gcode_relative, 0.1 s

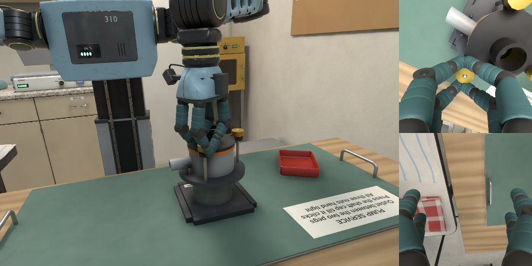R 470 -234 243, 0 0 -100, 0 100 0, 112, tips 19 -66 131, 19 66 131, -19 66 131, -19 -66 131. L 553 220 156, 0 0 -100, -59 81 0, 0, tips 19 3 130, 19 -6 131, -19 -8 133, -19 -1 128. Base. Camera 966 146 322, -93 15 -33, 17 98 -4

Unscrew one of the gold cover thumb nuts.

T2 G91 G1 X0.2 Y-0.4 Z-0.1 A0.0 B0.0 C0.0 S5.1
T2 M100 (thumb) 0.1 7.7 2.4
T2 M100 (index) 0.0 -11.0 4.8
T2 M100 (middle) 0.0 -11.2 4.6
T2 M100 (ring) 0.0 10.7 4.0
